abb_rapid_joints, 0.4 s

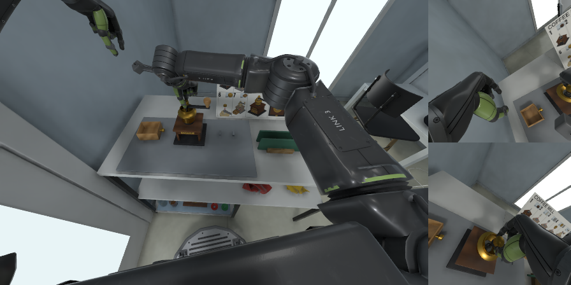R joints 98 4 -94 70 -118 87 -92, 602 18 206, 1 1 -100, 94 -35 0, 9, tips 10 30 123, 16 65 125, 7 45 63, -10 42 56, -22 41 51. L joints 110 26 -78 54 -99 82 -162, 652 194 395, -1 0 -100, -98 18 1, 19, tips 15 -23 124, 15 -71 125, 6 -44 74, -10 -40 66, -21 -39 60. Torso joints 357. Base. Camera 99 -11 559, 61 -11 -78, -18 -98 0
T_ROB_R: MoveAbsJ [98.3,4.1,-93.6,70.0,-118.5,87.0,-92.4], vmax, fine, tool0;
T_ROB_R: g_MoveTo 9.2;
T_ROB_R: Set_thumb [9.9,30.5,123.4];
T_ROB_R: Set_index [16.1,64.7,125.1];
T_ROB_R: Set_middle [6.6,44.6,63.0];
T_ROB_R: Set_ring [-9.8,41.9,56.2];
T_ROB_R: Set_little [-21.9,41.3,50.9];
T_ROB_L: MoveAbsJ [109.8,25.9,-77.7,53.8,-99.4,82.4,-161.8], vmax, fine, tool0;
T_ROB_L: g_MoveTo 18.6;
T_ROB_L: Set_thumb [14.9,-23.5,124.2];
T_ROB_L: Set_index [15.2,-70.6,125.3];
T_ROB_L: Set_middle [6.0,-43.6,74.2];
T_ROB_L: Set_ring [-9.7,-40.3,66.1];
T_ROB_L: Set_little [-21.1,-39.2,59.7];
Set_torso [357.0];
Set_base [0.0,0.0,0.0];

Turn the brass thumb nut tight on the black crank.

T_ROB_R: MoveAbsJ [98.4,0.7,-94.2,65.4,-117.9,91.5,-86.8], vmax, fine, tool0;
T_ROB_R: g_MoveTo 0.0;
T_ROB_R: Set_thumb [22.5,65.7,107.4];
T_ROB_R: Set_index [21.5,30.3,107.7];
T_ROB_R: Set_middle [6.6,44.4,63.1];
T_ROB_R: Set_ring [-10.7,43.4,55.9];
T_ROB_R: Set_little [-21.5,41.3,50.8];
T_ROB_L: MoveAbsJ [109.8,25.9,-77.7,53.7,-99.3,82.4,-161.8], vmax, fine, tool0;
T_ROB_L: g_MoveTo 18.3;
T_ROB_L: Set_thumb [15.4,-23.6,124.2];
T_ROB_L: Set_index [15.0,-70.9,125.0];
T_ROB_L: Set_middle [5.7,-43.1,74.0];
T_ROB_L: Set_ring [-9.7,-40.3,65.5];
T_ROB_L: Set_little [-20.9,-39.2,59.8];
Set_base [0.0,-0.1,0.0];
